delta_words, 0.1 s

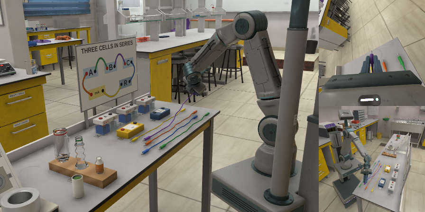R 180 421 1541, 19 64 75, 65 49 -58, 11. Base. Camera 530, 0 30 95, 100 2 0

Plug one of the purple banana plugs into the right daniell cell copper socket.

R right 7 up 28 away 18 tipaway 1 cw 5 tipleft 17 close 10 B500500500
